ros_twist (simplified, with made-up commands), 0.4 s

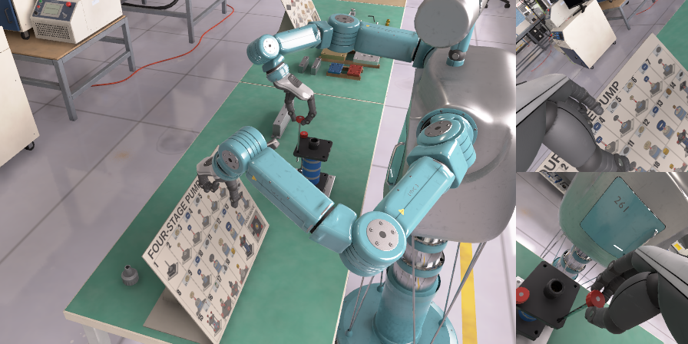R 423 -17 1087, -3 1 -100, -99 12 3, 17, tips 15 33 124, 24 66 125, 6 63 124. L 506 386 1108, -5 -13 -99, -94 34 0, 44, tips 15 -6 124, 15 -87 125, 6 -44 74. Base. Camera 191 1106 1783, 24 -75 -62, -95 -30 0

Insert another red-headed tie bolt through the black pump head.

right_twist: {linear: {x: 0.003, y: 0.001, z: -0.158}, angular: {x: -0.02, y: 0.03, z: 0.00}}
right_gripper: {position: 0.002}
right_thumb: {thumb_x: 0.000, thumb_y: -0.003, thumb_z: 0.003}
right_index: {index_x: 0.000, index_y: 0.000, index_z: 0.000}
right_middle: {middle_x: 0.000, middle_y: 0.000, middle_z: 0.000}
left_twist: {linear: {x: 0.000, y: 0.000, z: 0.000}, angular: {x: 0.00, y: 0.00, z: 0.00}}
left_gripper: {position: 0.044}
left_thumb: {thumb_x: 0.000, thumb_y: 0.000, thumb_z: 0.000}
left_index: {index_x: 0.000, index_y: 0.000, index_z: 0.000}
left_middle: {middle_x: 0.000, middle_y: 0.000, middle_z: 0.000}
cmd_vel: {linear: {x: 0.000, y: 0.000}, angular: {z: 0.000}}
